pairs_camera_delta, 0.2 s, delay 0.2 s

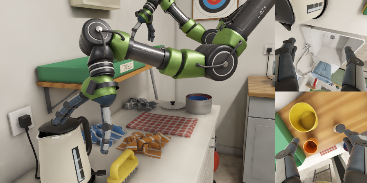R 21 -277 1179, -16 88 45, 74 -19 64, 120, tips 0 -69 145, 12 68 146, -12 68 147. L -137 100 545, -41 91 8, 83 40 -38, 126, tips 0 75 145, 12 -74 147, -12 -74 147. Base. Camera 482, -5 -96 -26

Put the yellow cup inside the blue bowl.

R: position x=-64 y=+24 z=+2 rotation rx=+0.4 ry=-0.7 rz=-1.3 grip=-1 thumb thumb_x=+0 thumb_y=+0 thumb_z=+0 index index_x=+0 index_y=+0 index_z=+0 middle middle_x=+0 middle_y=+0 middle_z=+0 | L: position x=+0 y=+0 z=+0 rotation rx=+0.0 ry=+0.0 rz=+0.1 | base forward=+0 left=+0 turn_left=+0.0
